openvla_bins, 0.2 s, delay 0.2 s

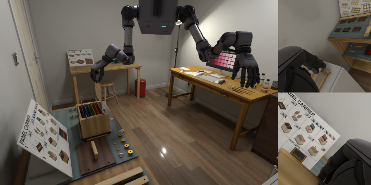R -272 -76 1001, -12 92 38, -85 11 -51, 0, tips 15 39 124, 21 55 126, 5 54 125, -12 42 56, -28 39 51. L 498 -57 763, -2 92 39, 10 -39 92, 96, tips 15 12 123, 26 -105 124, 5 -106 125, -16 -106 122, -40 -102 103. Base. Camera 669, 2 -92 -39

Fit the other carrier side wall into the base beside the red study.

131 143 131 129 128 128 0 128 128 128 128 128 128 128 128 128 128 128 128 128 128 128 128 128 128 128 128 128 255 128 128 128 128 128 128 128 128 128 128 128 128 128 128 128 128 128 128
